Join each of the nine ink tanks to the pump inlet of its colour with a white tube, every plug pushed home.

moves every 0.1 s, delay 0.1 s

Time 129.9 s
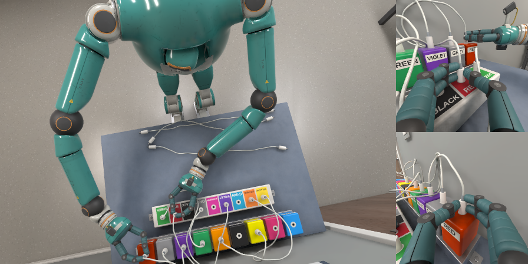C575 R455718206577500436437490423006t500489645i512511646m488513647e396682307 L479733237452500412413510548006t500510644i512488646m488486646e558705334

R500501499t500519490i500485493m500483493 L500501499t500482490i500515493m500517493
Rt500508496i500494497m500492497 L500500499t500493496i500506497m500508497
Rt500495500i500505500m500503500 Lt500506500i500496500m500498499
R500501500t500490501i500509500m500507500 L500500499t500510501i500492501m500494500
R498500502t500490501i500509501m500508500 L502500502t500511501i500492501m500493500
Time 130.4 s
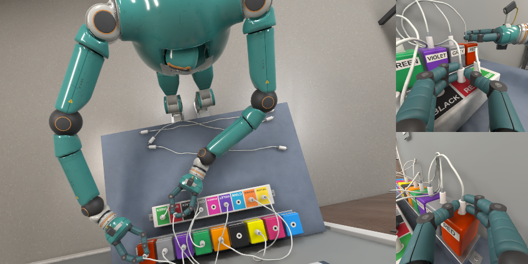C575 R454718206577501436437490423008t500487645i512512646m488513647e395682307 L479733237452500412413511548009t500512644i512487646m488486646e559705334

R494500505i500506501m500506500 L504500507t500508501
R489499509t500498500i500502500m500502500 L508499514t500503500i500498500m500498500
R486497512 L510495519500501500500
R484492514499500502500 L513490522500502500500i500501500
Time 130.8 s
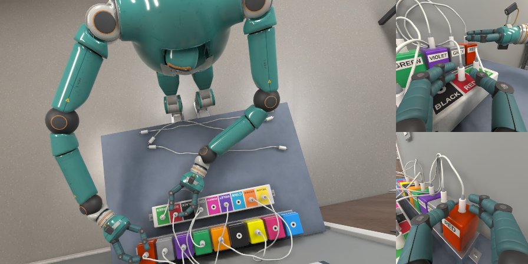C575 R452718207577501436437490423025t500478646i512520647m488520647e391681309 L481732240452500412413511548025t500522645i512480647m488479646e562705336

R483488515498501505500 L514484523500504500500t500496499i500504499m500503499
R483484516497502508500e471477514 L516482523500507499500t500492498i500506498m500506499e536485506
R485483517496502511500 L517482523500510498500t500490497i500507498m500507498e538481507
R489485520495503514500 L520484523501512496500t500503501i500497501m500498501e539478509
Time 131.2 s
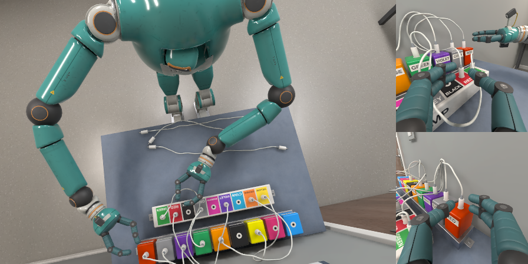C575 R445713214576504435436483425024t500479645i512520646m488520647e380674314 L487725249447500415416511553019t500518644i512483646m488482646e576702339

R494489524495503516500 L522487523502513495500t500506502e539477512
R497492527495502517500 L524487522503514494500e537475513
R499495528496501518500 L525489522504513492500e534474515
R502497529497500519500 L525489521504512491500e531473516
